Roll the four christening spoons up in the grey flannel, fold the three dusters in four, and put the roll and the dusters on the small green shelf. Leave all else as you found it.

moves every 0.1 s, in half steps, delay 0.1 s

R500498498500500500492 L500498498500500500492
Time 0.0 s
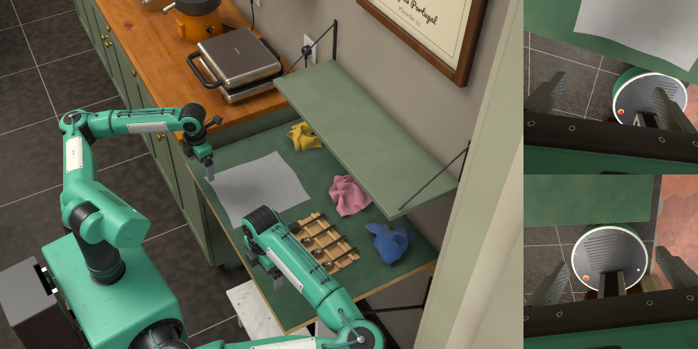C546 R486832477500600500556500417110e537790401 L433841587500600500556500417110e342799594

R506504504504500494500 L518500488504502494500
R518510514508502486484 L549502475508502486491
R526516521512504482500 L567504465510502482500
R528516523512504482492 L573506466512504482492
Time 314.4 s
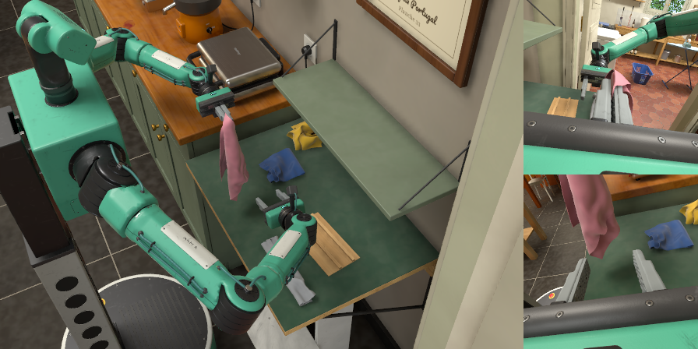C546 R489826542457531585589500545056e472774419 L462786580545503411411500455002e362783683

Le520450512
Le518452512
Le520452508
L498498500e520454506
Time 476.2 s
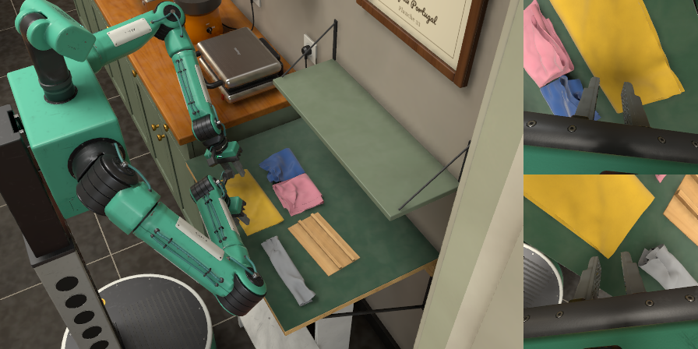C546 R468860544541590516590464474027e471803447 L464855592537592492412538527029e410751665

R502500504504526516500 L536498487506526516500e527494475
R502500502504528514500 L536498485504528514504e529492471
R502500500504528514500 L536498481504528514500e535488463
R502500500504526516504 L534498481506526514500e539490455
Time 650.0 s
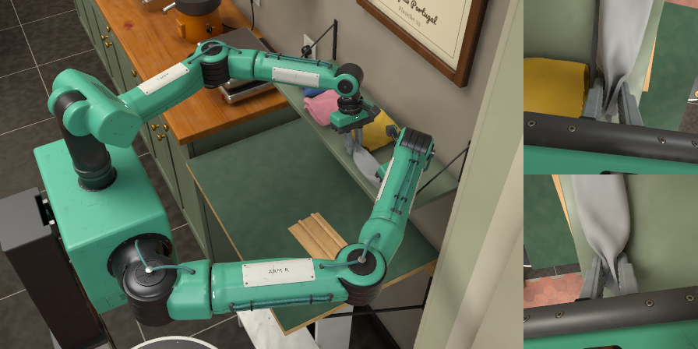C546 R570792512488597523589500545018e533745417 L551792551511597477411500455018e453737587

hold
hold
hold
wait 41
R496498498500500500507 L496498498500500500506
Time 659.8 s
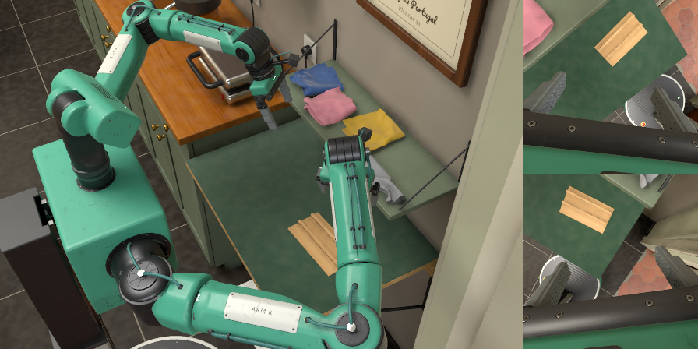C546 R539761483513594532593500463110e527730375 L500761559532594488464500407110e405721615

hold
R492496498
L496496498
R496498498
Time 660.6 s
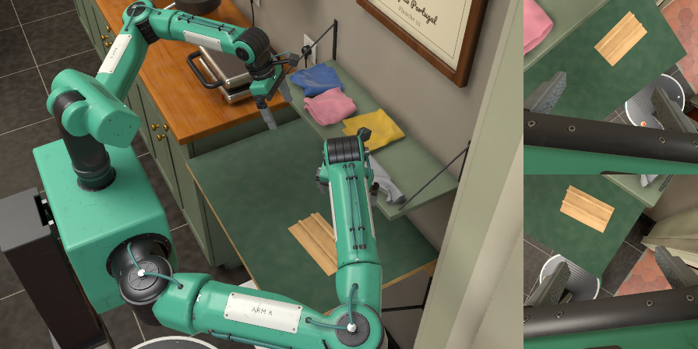C546 R538761482513594532593500463110e527730375 L500761559531594488464500407110e405721615

hold
hold
hold
hold
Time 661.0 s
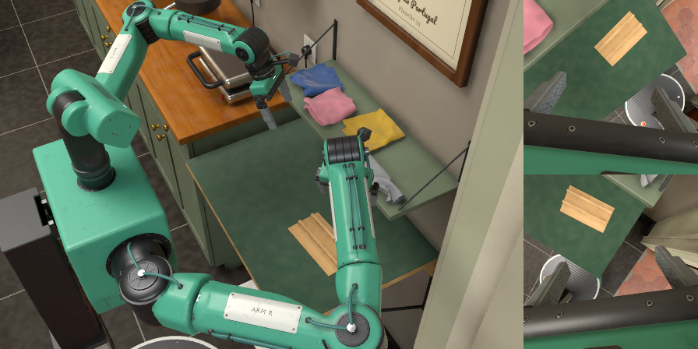C546 R538761482513594532593500463110e527730375 L500761559531594488464500407110e405721615

done
